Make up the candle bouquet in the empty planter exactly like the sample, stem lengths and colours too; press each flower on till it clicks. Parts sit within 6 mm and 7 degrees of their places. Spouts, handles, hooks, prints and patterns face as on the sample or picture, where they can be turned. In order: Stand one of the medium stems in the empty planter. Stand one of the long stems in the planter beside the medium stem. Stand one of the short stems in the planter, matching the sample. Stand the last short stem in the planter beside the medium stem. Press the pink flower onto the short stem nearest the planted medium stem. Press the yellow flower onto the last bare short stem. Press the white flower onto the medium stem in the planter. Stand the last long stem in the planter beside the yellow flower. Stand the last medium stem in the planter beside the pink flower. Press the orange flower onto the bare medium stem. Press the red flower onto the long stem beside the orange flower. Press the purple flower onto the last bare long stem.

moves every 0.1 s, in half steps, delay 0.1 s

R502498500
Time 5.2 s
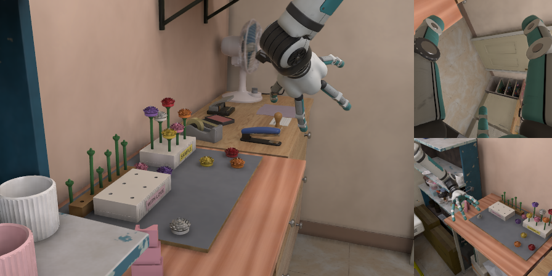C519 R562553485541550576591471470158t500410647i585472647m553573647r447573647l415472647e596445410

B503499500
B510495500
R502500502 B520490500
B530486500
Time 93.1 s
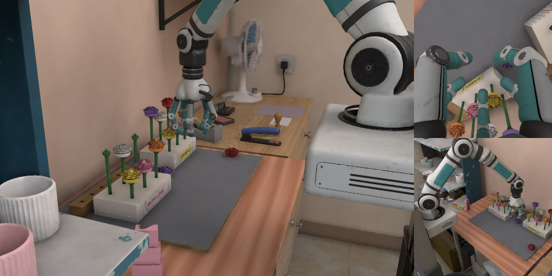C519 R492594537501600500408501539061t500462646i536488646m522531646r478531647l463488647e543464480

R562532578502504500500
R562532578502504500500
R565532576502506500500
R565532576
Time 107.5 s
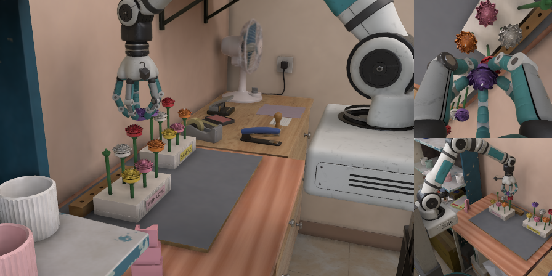C519 R455574505500600500418500557044t500474646i525492646m518524646r481527646l470490645e533461463

R454502405500506502500
R455508410
R459518419498504502500
R474528445498504500500t500510495i490505495m491490495l510503496
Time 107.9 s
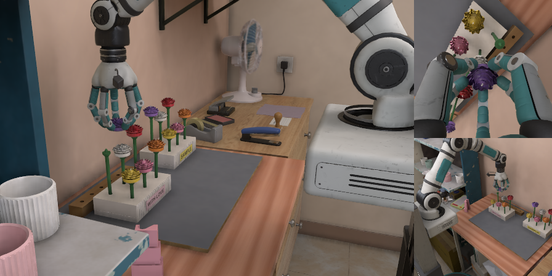C519 R444576482500600500420500560044t500474646i525492646m518524646r481527646l470490645e527463454

R488532473
R497520493500502502500
R502504500
hold
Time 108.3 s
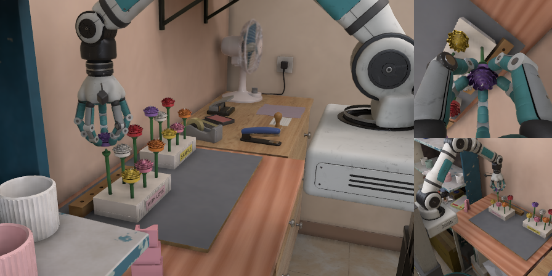C519 R440581477500600500421500562044t500474646i525492645m517525646r481527646l470490645e524465453

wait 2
Ri491503496r510488494
R503498503
R505500503
hold
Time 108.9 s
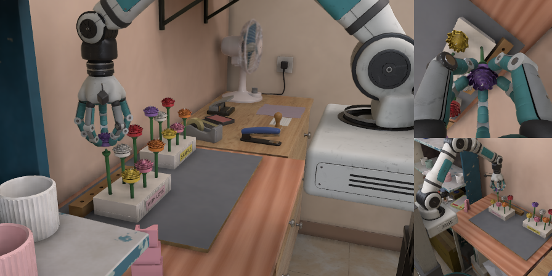C519 R441581477500600500422500562044t500474646i525492646m517525646r481527646l470490645e525465453

hold
hold
R503502497
R504506493
R504510493l509504497
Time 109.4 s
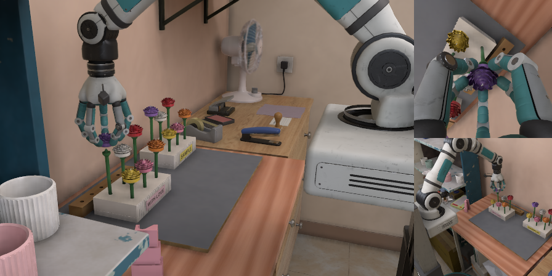C519 R441582476500600500422500562044t500474646i525492646m518525646r481527646l470490645e524465453

R504510499
R505512503
R505512507
R505512507
